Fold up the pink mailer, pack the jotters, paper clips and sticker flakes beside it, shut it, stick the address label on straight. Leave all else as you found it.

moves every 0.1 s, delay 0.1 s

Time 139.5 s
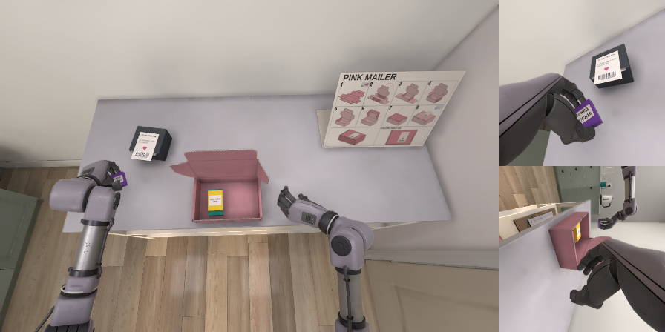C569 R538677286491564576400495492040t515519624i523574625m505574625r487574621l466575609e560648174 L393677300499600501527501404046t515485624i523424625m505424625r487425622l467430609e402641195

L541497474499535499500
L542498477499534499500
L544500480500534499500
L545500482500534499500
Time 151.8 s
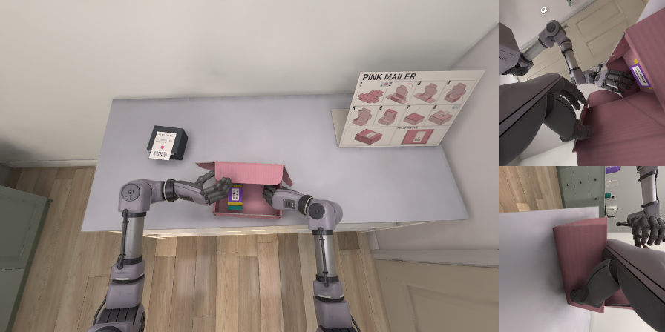C569 R527700299481568571402495479036t515521624i523571625m505572625r487573621l467573609e552653193 L481660298575513564434516573039t513481624i523425626m505428626r487428622l467427610e425651206

L487482497476505482500
L477484498478504484500i500502500
L465487498481502487500
Rt500503500 L459497497489500494500
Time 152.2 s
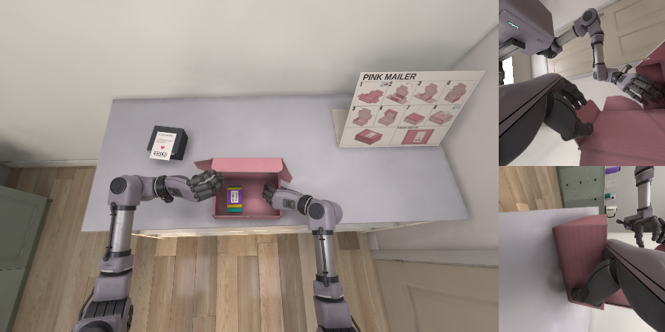C569 R526700299481568571402495479033t515523624i523571625m505572625r487573621l467573609e552653193 L474654297582514555447552566035t515478625i523428626m505428626r487428622l467427609e415647209

L461508494497498502500
L468515492503498507500
Rt500502500 L475516493505498509500
L486511496504498506500
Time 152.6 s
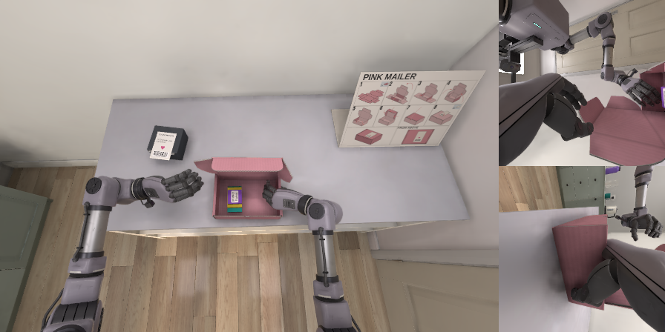C569 R526700299481568571402495479033t515523624i523571625m505572625r487573621l467573609e553653193 L459657295581519556444553563035t515478625i523428626m505428626r487428622l467427609e404642207

Rt501502500 L495505498502499503500
hold
Rt501501499 L500500499
hold
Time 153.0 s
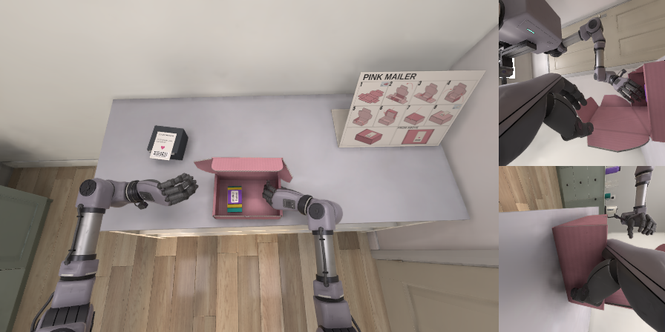C569 R526700299481568571402495479034t515523624i523571625m505572625r487573621l467573609e552653193 L456659295579521558441549564035t515478625i523428626m505428626r487428622l467427609e403641207

hold
Rt500501500 L500501498
L499501497
Rt500501500
hold
L500500499
